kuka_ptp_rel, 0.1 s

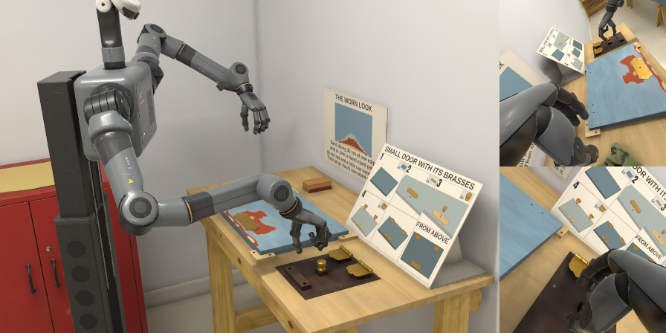R joints 14 38 -25 99 36 -58 7, 593 -234 71, 0 0 -100, 92 39 0, 42, tips 17 17 124, 26 76 124, 6 76 124, -13 40 67. L joints 56 118 -89 109 -28 43 102, 429 392 246, -6 -5 -100, -69 73 0, 41, tips 17 -18 123, 26 -75 125, 6 -75 125, -15 -75 121. Torso joints 774. Camera 499 -1639 803, -4 94 -33, 100 2 -5

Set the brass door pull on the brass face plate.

R: PTP_REL {A1 1.30, A2 0.34, A3 0.35, A4 -2.31, A5 1.85, A6 0.49, A7 -1.82}
R: GRIP(42.2)
L: PTP_REL {A1 0.00, A2 0.09, A3 -0.05, A4 0.04, A5 0.10, A6 0.01, A7 -0.14}
L: GRIP(40.4)
